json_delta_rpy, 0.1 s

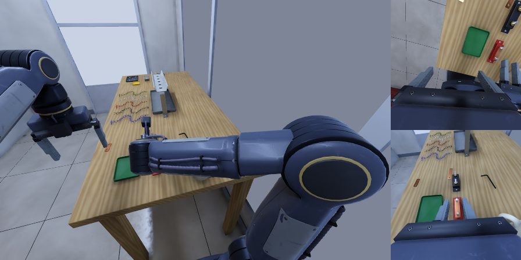R 485 -67 121, 78 -13 -61, -17 -99 -1, 32. L 477 125 204, 0 0 -100, 0 -100 0, 110. Camera 50 -38 503, 72 -35 -60, -44 -90 0

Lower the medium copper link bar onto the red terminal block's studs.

{}
